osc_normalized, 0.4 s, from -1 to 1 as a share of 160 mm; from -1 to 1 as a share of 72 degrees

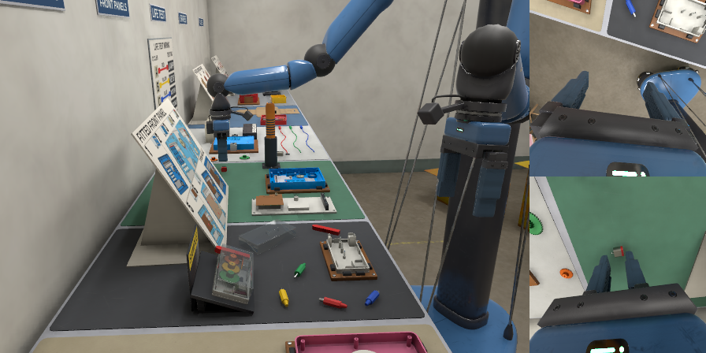R 584 -417 851, 0 1 -100, 35 94 1, 28. L 493 404 972, 11 5 -99, -34 -94 -8, 94. Base. Camera 1050 813 1227, -42 -85 -32, -89 45 -2

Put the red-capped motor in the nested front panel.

[-0.001, 0.013, -0.107, -0.007, 0.000, 0.007, 0.40, 0.000, 0.000, 0.000, 0.000, 0.000, 0.000, -1.00, 0.000, 0.000, 0.000]
